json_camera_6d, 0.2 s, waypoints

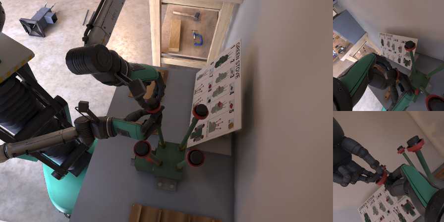R -22 -2 622, 76 -55 35, 64 57 -51, 0, tips 17 46 121, 25 53 126, 5 41 118, -10 43 56, -22 42 51. L -42 -28 570, 9 62 78, -66 62 -42, 25, tips 15 -27 125, 24 -69 125, 6 -65 126, -10 -40 66, -22 -39 60. Base. Camera 883, 2 -49 -87
{"right": {"position": [-0.022, -0.002, 0.622], "rotation": [-0.080, -0.610, -0.788, 0.642, 0.574, -0.509], "gripper": 0.000, "thumb": [0.017, 0.046, 0.121], "index": [0.025, 0.053, 0.126], "middle": [0.005, 0.041, 0.118], "ring": [-0.010, 0.043, 0.056], "little": [-0.022, 0.042, 0.051]}, "left": {"position": [-0.042, -0.028, 0.570], "rotation": [0.744, 0.478, -0.467, -0.663, 0.621, -0.419], "gripper": 0.025, "thumb": [0.015, -0.027, 0.125], "index": [0.024, -0.069, 0.125], "middle": [0.006, -0.065, 0.126], "ring": [-0.010, -0.040, 0.066], "little": [-0.022, -0.039, 0.060]}, "base": [0.000, 0.000, 0.000]}

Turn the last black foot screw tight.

{"right": {"position": [-0.028, 0.004, 0.618], "rotation": [-0.085, -0.614, -0.785, 0.637, 0.573, -0.516], "gripper": 0.000, "thumb": [0.021, 0.079, 0.100], "index": [0.016, 0.027, 0.114], "middle": [0.005, 0.036, 0.114], "ring": [-0.010, 0.044, 0.055], "little": [-0.021, 0.042, 0.051]}, "left": {"position": [-0.043, -0.028, 0.568], "rotation": [0.392, 0.694, -0.604, -0.915, 0.364, -0.176], "gripper": 0.019, "thumb": [0.015, -0.035, 0.122], "index": [0.023, -0.065, 0.124], "middle": [0.006, -0.060, 0.124], "ring": [-0.010, -0.040, 0.066], "little": [-0.021, -0.039, 0.060]}, "base": [0.000, 0.000, 0.000]}
